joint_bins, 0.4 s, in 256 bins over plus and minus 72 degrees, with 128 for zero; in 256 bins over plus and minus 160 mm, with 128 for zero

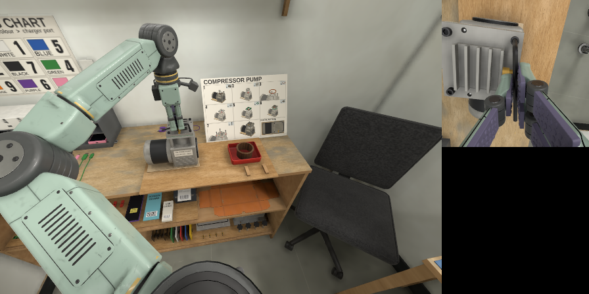R joints -51 107 72 89 72 108 42, 735 38 222, -1 0 -100, -100 -8 1, 4. Torso joints 617. Base. Head -11 42. Camera 238 -16 553, 72 -15 -67, -20 -98 0

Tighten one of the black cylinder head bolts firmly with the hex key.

138 131 135 114 129 126 222 0 128 128 128 128 128 128
